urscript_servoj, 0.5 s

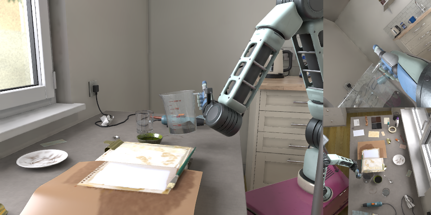R joints -84 19 -2 131 92 -99 53, 534 341 193, 92 39 3, 38 -91 17, 0, tips 56 79 67, 19 37 49, 4 38 48, -10 37 46, -25 38 45. Camera -283 863 348, 88 -43 -20, -44 -90 0
servoj([-1.4605, 0.3396, -0.0351, 2.2821, 1.6005, -1.7193, 0.9267])
rq_move(255)
set_thumb([0.056, 0.079, 0.067])
set_index([0.019, 0.037, 0.049])
set_middle([0.004, 0.038, 0.048])
set_ring([-0.010, 0.037, 0.046])
set_little([-0.025, 0.038, 0.045])

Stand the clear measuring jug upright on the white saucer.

servoj([-1.4605, 0.3387, -0.0351, 2.2815, 1.6009, -1.7193, 0.9283])
set_thumb([0.054, 0.081, 0.067])
set_index([0.020, 0.038, 0.047])
set_middle([0.005, 0.040, 0.045])
set_ring([-0.010, 0.039, 0.043])
set_little([-0.025, 0.039, 0.044])
